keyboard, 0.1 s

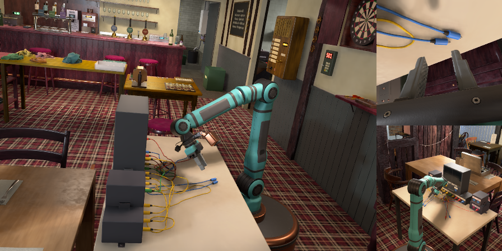R 156 685 1437, 60 78 -18, 29 0 96, 35. Camera 767, 4 32 95, 99 -12 0

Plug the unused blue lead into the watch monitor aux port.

> d6 f2 w2 q4
